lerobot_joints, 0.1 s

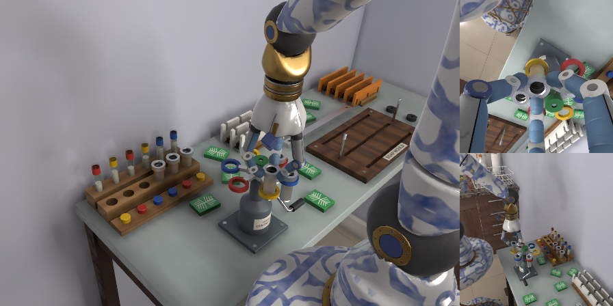R joints 7 -4 -7 137 -1 47 -13, 324 -71 209, 0 -1 -100, 100 -1 0, 26, tips 0 -20 146, 19 11 146, -17 11 146. Torso joints 534. Base. Camera -12 408 653, 55 -60 -58, -71 -70 5
{"j1.pos": 7.1, "j2.pos": -4.4, "j3.pos": -7.3, "j4.pos": 137.0, "j5.pos": -1.5, "j6.pos": 47.5, "j7.pos": -12.8, "grip.pos": 18, "thumb_x.pos": 0.0, "thumb_y.pos": -20.2, "thumb_z.pos": 146.4, "index_x.pos": 19.4, "index_y.pos": 10.6, "index_z.pos": 146.2, "middle_x.pos": -17.4, "middle_y.pos": 10.8, "middle_z.pos": 145.7, "t1.pos": 534.2, "forward.pos": 0.0, "left.pos": 0.0, "turn_left.pos": 0.0}

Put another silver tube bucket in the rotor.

{"j1.pos": 7.3, "j2.pos": -1.1, "j3.pos": -7.5, "j4.pos": 139.2, "j5.pos": -1.0, "j6.pos": 41.9, "j7.pos": -13.4, "grip.pos": 8, "thumb_x.pos": 0.0, "thumb_y.pos": -10.3, "thumb_z.pos": 142.1, "index_x.pos": 6.9, "index_y.pos": 2.2, "index_z.pos": 140.1, "middle_x.pos": -6.5, "middle_y.pos": 3.7, "middle_z.pos": 139.7, "t1.pos": 534.2, "forward.pos": 0.0, "left.pos": 0.0, "turn_left.pos": 0.0}
